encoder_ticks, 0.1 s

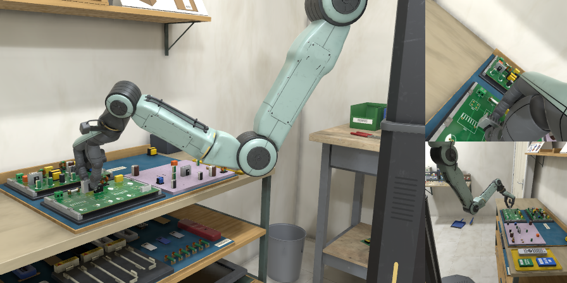R joints -36 21 99 -29 -91 41, 615 283 89, 4 -2 -100, 97 -22 5, 3, tips 19 40 148, 22 71 150, 9 54 76, -14 52 67. Torso joints 678. Base. Camera -158 1022 418, 47 -86 -21, -87 -49 1
1634,2288,3170,1716,1010,2510,3,19,40,148,22,71,150,9,54,76,-14,52,67,678,0,0,2048

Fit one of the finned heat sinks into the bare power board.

1617,2315,3115,1711,1033,2539,0,20,50,146,23,61,147,9,55,76,-14,51,68,678,0,0,2048
